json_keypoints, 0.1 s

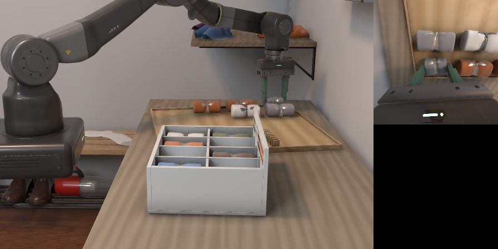R 754 279 54, 0 0 -100, -99 -15 0, 55. Base. Camera 363 -1267 419, 7 96 -28, 100 -7 0
{"arm": {"points": [754.0, 279.4, 173.6, 790.9, 285.1, 53.5, 716.4, 273.8, 53.8]}, "base": [0.0, 0.0, 0.000]}

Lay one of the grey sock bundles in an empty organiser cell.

{"arm": {"points": [752.5, 277.0, 217.6, 784.8, 282.0, 97.5, 719.7, 272.1, 97.6]}}
